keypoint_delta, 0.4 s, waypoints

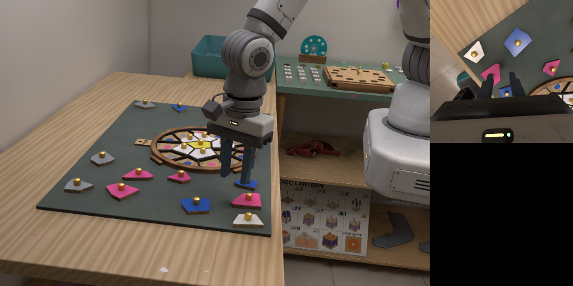R 64 377 749, -1 100 0, -84 0 55, 32. Camera 447, 3 39 92, 100 -7 0

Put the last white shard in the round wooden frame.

R524513429500500500500501500
